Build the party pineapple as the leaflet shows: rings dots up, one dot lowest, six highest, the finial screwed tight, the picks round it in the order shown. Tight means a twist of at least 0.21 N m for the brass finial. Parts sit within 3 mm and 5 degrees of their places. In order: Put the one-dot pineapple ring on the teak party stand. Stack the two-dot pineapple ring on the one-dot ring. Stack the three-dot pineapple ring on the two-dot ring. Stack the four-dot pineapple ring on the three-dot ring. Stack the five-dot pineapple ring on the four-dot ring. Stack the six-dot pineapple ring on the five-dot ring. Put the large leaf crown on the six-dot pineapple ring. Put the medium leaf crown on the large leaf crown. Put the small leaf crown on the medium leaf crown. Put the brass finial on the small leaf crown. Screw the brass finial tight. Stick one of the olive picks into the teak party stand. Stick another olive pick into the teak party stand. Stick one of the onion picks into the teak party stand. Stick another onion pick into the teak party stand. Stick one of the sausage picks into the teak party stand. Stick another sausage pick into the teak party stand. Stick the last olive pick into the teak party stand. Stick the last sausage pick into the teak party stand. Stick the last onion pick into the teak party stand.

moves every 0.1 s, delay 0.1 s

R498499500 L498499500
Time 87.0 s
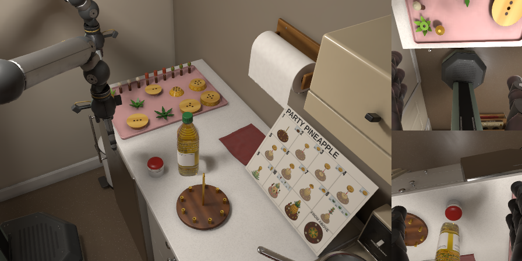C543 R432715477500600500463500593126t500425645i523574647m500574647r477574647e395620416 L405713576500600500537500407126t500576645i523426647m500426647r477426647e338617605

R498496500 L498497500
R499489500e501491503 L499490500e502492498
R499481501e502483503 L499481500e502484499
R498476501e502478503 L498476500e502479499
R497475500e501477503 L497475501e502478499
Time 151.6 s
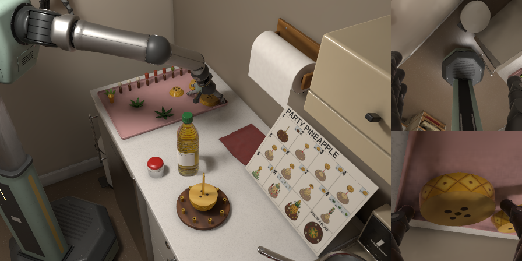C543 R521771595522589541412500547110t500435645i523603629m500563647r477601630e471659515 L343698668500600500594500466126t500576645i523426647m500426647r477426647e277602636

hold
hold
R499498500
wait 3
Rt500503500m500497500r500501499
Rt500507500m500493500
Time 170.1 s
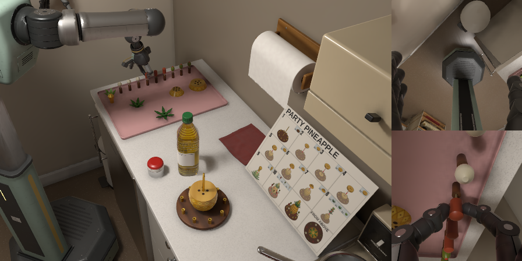C543 R445759626516598514433500574012t500484644i523596634m500513646r477596634e464656556 L342698668500600500594500466126t500576645i523426647m500426647r477426647e277602636

R498471498500501500500i500493505r500493505
R498468494500502500500i500493504r500493504
R495476478500505500500t500512495i500493504r500494504e506487488
R491487462500509500500i500494504r500495503e507491482
R489497454499511500500i500494503r500495503e507491482
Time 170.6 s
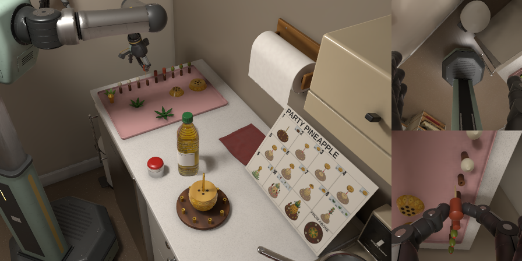C543 R443746619516598513437500578012t500484644i523586641m500513646r477586641e467650552 L342698668500600500594500466126t500576645i523426647m500426647r477426647e277602636

R489501451499512500500r500497501e507495480
R489502451500512500500e506495479
R489503452500512500500i500497501r500498501e505494481
R489506455500511500500i500497501r500496502
R491510461499510500500
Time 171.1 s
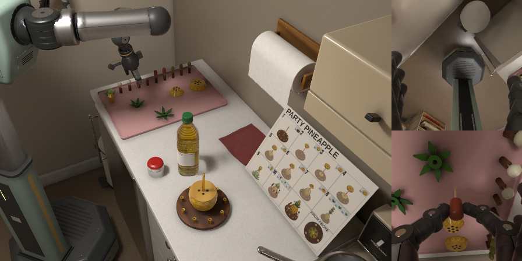C543 R438747593519598510456499590012t500484644i523579644m500513646r477582643e470646539 L342698668500600500594500466126t500576645i523426647m500426647r477426647e277602636

R494514475499506500500
R497516490
R499510498
hold
hold
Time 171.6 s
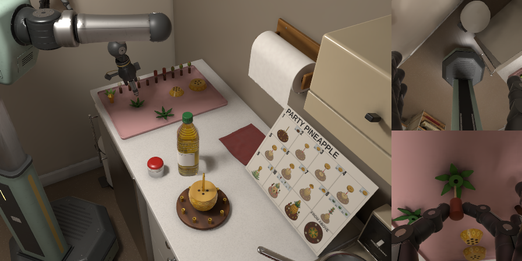C543 R437753585519598508462500593012t500484644i523578645m500513646r477579645e471650535 L343698668500600500594500466126t500576645i523426647m500426647r477426647e277603636

R498499499
hold
hold
R498499499502500499500
R497499499504500498500
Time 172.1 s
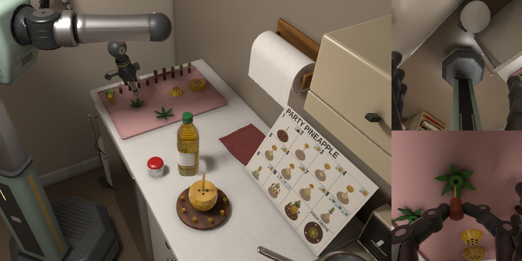C543 R436753585519598508462500593012t500484644i523578645m500513646r477579645e471650535 L342698668500600500594500466126t500576645i523426647m500426647r477426647e277603636

R497503498503500498500
R498507498
R498509499
R499509500
R498508502
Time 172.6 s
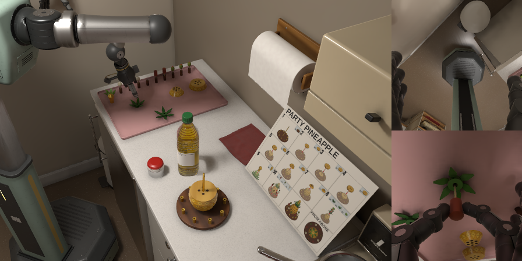C543 R436757584521597511462497593012t500484644i523578645m500513646r477579645e471652535 L342698668500600500594500466126t500576645i523426647m500426647r477426647e277603636

R497505505
R495501509
R494499512
R493499515e495498521
R493499516
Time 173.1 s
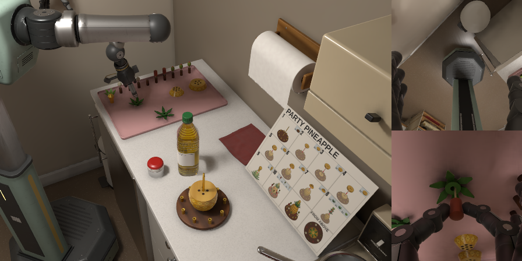C543 R434759589521597511462497593012t500484644i523578645m500513646r477579645e470653540 L343698668500600500594500466126t500576645i523426647m500426647r477426647e277603636

R494499514
R495499509
R497498504
R498495502
R498490500
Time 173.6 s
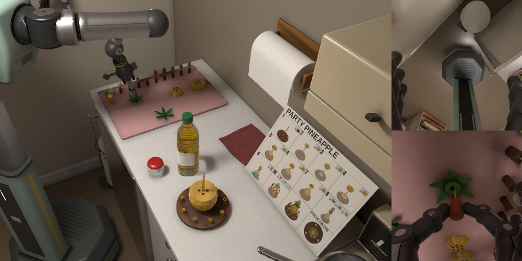C543 R432759595521597511462498593012t500484644i523578645m500513646r477579645e468653547 L342698668500600500594500466126t500576645i523426647m500426647r477426647e277602636

R499486499
R499484499
R499485499
R499490499
hold
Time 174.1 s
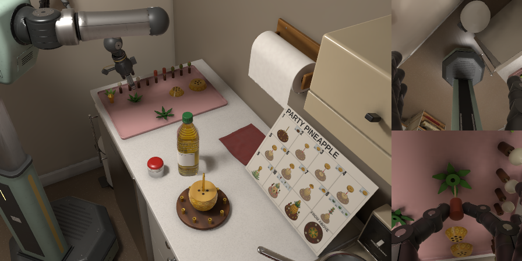C543 R432752595521597512462497593012t500484644i523578645m500513646r477579645e469650546 L342698668500600500594500466126t500576645i523426647m500426647r477426647e277602636

hold
hold
R504499501500492499500
R510498502500484499500
R516498503500476500500
R520497505500470500500
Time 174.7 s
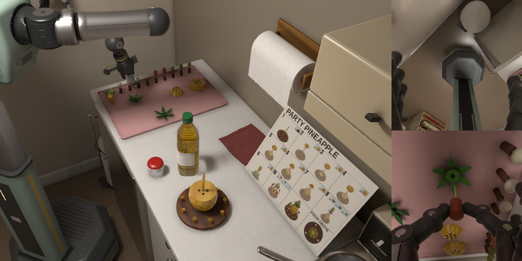C543 R434751596521597514452498588012t500484644i523578645m500513646r477579645e470649542 L342698668500600500594500466126t500576645i523426647m500426647r477426647e277602636

R522497506500468500500e505495468
R523497506500466500500e503494470
R522497506499466500500
R522497507499466500500
R522497507500466500500
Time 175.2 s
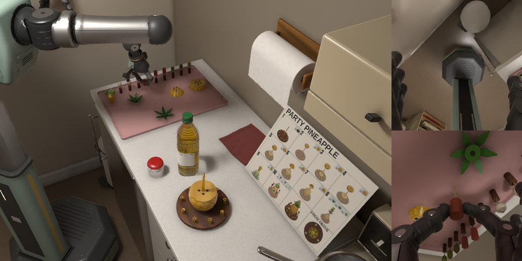C543 R447750599509597521411498545012t500484644i523578645m500513646r477579645e472647525 L343698668500600500594500466126t500576645i523426647m500426647r477426647e277603636

R523497506500466499500
R523497506500466499500
R522497507500467499500
R522497507500466499500
R522497507500465499500e500494515
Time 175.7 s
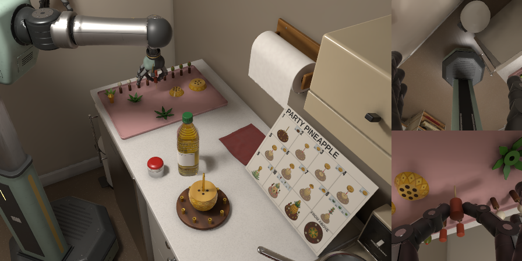C543 R459750603495597522401499484012t500484644i523578645m500513646r477579645e472647520 L343698668500600500594500466126t500576645i523426647m500426647r477426647e277603636

R522497507500466499500
R522497507500467499500
R522497506500466499500
R522497507500466498500
R521497507500468498500
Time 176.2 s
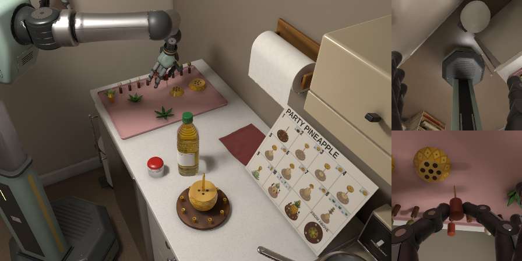C543 R472749607484598515431499428012t500484644i523578645m500513646r477579645e472644530 L343698668500600500594500466126t500576645i523426647m500426647r477426647e277602636

R519498506500471499500
R513505504500479499500
R507510502500488499500e494501522
R501508499500495499500
hold
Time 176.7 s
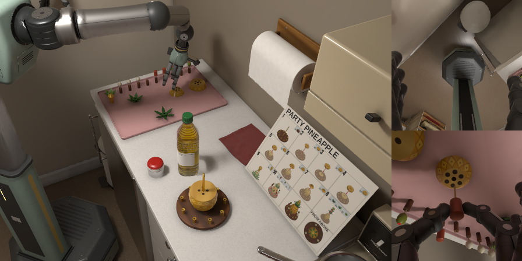C543 R481751610480598506469500405012t500484644i523578645m500513646r477579645e469643543 L343698668500600500594500466126t500576645i523426647m500426647r477426647e277602636

hold
hold
hold
R499499500
R500500500499500501500
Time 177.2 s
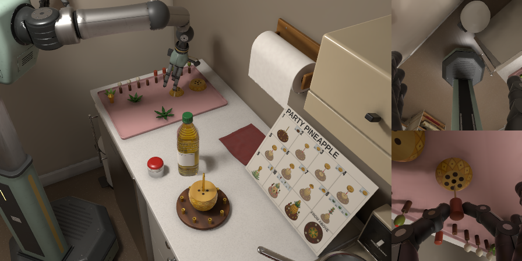C543 R481752610480598506470500405012t500484644i523578645m500513646r477579645e469643544 L343698668500600500594500466126t500576645i523426647m500426647r477426647e277602636

R502502501498500503500
R502504501498500504500
R501507501499500503500e495514514
R500509500499500501500
R499509498
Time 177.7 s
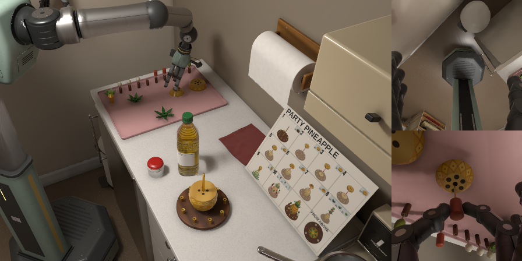C543 R482754611476597504470496405012t500484644i523578645m500513646r477579645e468646549 L342698668500600500594500466126t500576645i523426647m500426647r477426647e277602636

R497507499
R495507497
R494504495
R492501493
R488499489
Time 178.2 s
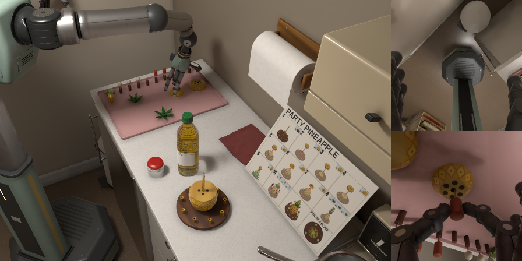C543 R482759610475597503470495405012t500484644i523578645m500513646r477579645e467649549 L343698668500600500594500466126t500576645i523426647m500426647r477426647e277602636

R483499485
R479499482
R478498481
R478498482500500501500
R478499482
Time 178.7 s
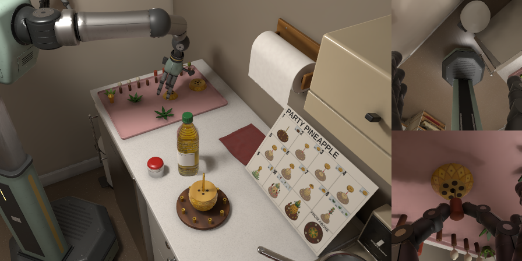C543 R473759602476597503470496405012t500484644i523578645m500513646r477579645e471648538 L343698668500600500594500466126t500576645i523426647m500426647r477426647e277602636

R479499482
R479499482
R478499481
R478499481
R479499481
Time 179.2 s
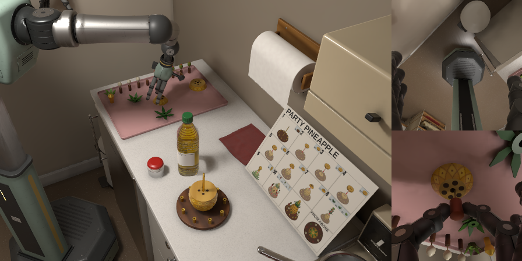C543 R462759593475597503470495405012t500484644i523578645m500513646r477579645e472648527 L343698668500600500594500466126t500576645i523426647m500426647r477426647e277602636

R479499481
R479499480
R481499479
R483500478
R484500478
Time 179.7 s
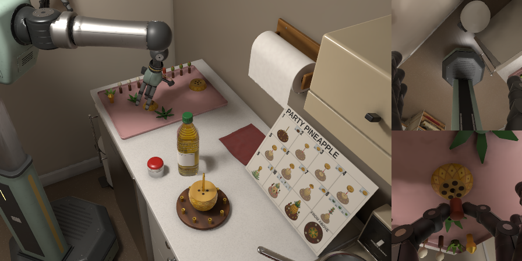C543 R452759582475597503470496405012t500484644i523578645m500513646r477579645e472648517 L343698668500600500594500466126t500576645i523426647m500426647r477426647e277602636

R485499477
R486499476
R487499476
R488499475
R488499474
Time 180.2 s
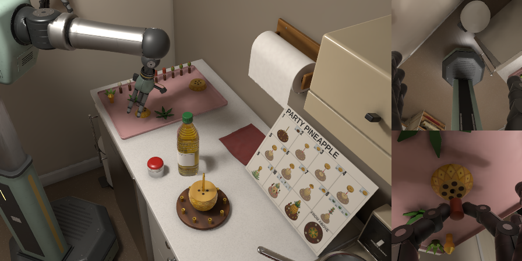C543 R444759570475597503470495405012t500484644i523578645m500513646r477579645e471649505 L343698668500600500594500466126t500576645i523426647m500426647r477426647e277602636

R489499475
R488499475
R488499475
R489499477
R490500479e492501482
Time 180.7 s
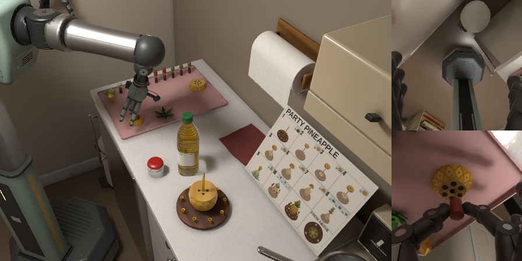C543 R439759557475597503470495405012t500484644i523578645m500513646r477579645e468648493 L343698668500600500594500466126t500576645i523426647m500426647r477426647e277602636

R491500483t500511496m500481491r500499500
R494499488
R495498491
R497497494
R498494497
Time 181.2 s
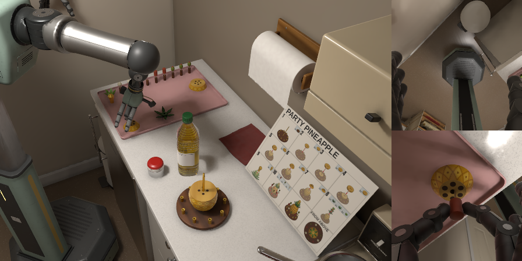C543 R435759548475597503470495405012t500484644i523578645m500513646r477577645e465648485 L343698668500600500594500466126t500576645i523426647m500426647r477426647e277603636

R498488499
R499484500
R499484499
R499487499
hold
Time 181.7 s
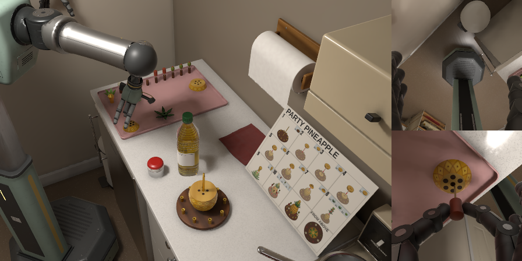C543 R435754548475597503470495405012t500484644i523578645m500513646r477577645e463647481 L343698668500600500594500466126t500576645i523426647m500426647r477426647e277603636

hold
hold
R499505501
R500510502
R500511502
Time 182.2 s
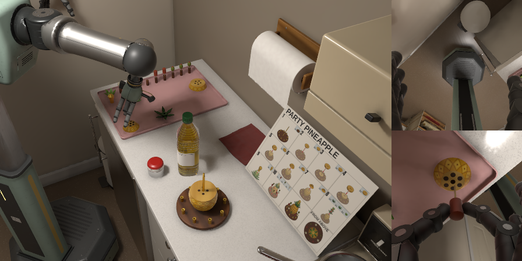C543 R435752548475597503470495405012t500484644i523578645m500513646r477578645e463647481 L343698668500600500594500466126t500576645i523426647m500426647r477426647e278603636

R499509501499500500500
R500510501497500501500
R500510502495500502500
R500506505491500503500
R501502507487500504500
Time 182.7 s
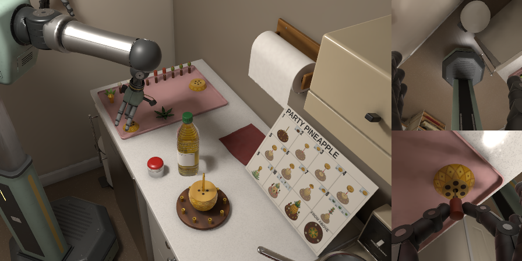C543 R436759549473596499470490405012t500484644i523578645m500513646r477578645e466648489 L342698668500600500594500466126t500576645i523426647m500426647r477426647e277603636

R502502509482500505500
R503503510479500506500e512503571
R503502512478500507500
R504501512478500507500
R502501511477499507500
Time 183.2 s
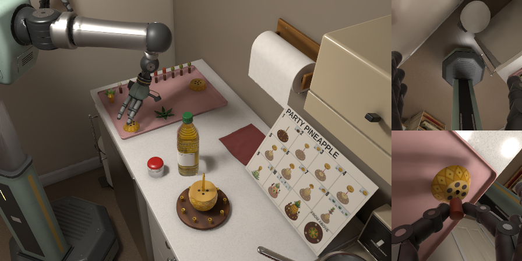C543 R437760554463587468473457414012t500484644i523578645m500513646r477578645e472650520 L343698668500600500594500466126t500576645i523426647m500426647r477426647e277603636

R502501511478499506500
R502503511478500507500e474517578
R501504508479500507500e466520577
R498502495486500504500e477512546
R493502478493500502500t500508497e494501510
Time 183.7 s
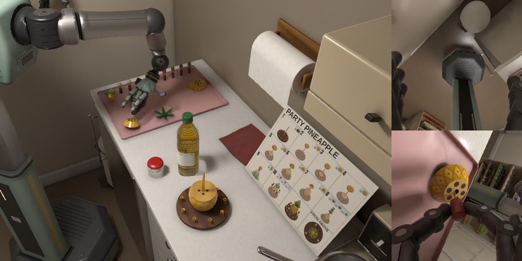C543 R439761560453561436481423439011t500485644i523578645m500515646r477578645e462657560 L342698668500600500594500466126t500576645i523426647m500426647r477426647e277602636

R491501467e508498487
R491500466e512499479
R492499472
R494499481501499499500
R496498489503499499500
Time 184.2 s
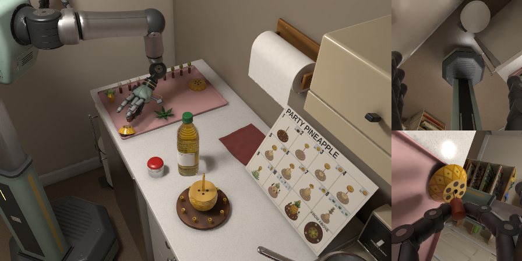C543 R435761547452557433482419444011t500486643i523578645m500515646r477578645e465656555 L342698667500600500594500466126t500576645i523426647m500426647r477426647e277602636

R497497494505500499500
R497496495506500498500
R497496495505500498500
R497497496503500499500
hold
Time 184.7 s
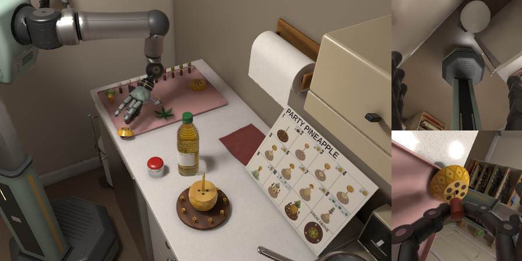C543 R434760543454563437481424438012t500484644i523578645m500514646r477578645e469653545 L343698668500600500594500466126t500576645i523426647m500426647r477426647e277602636

hold
hold
hold
R499499499
R499499498501500500500
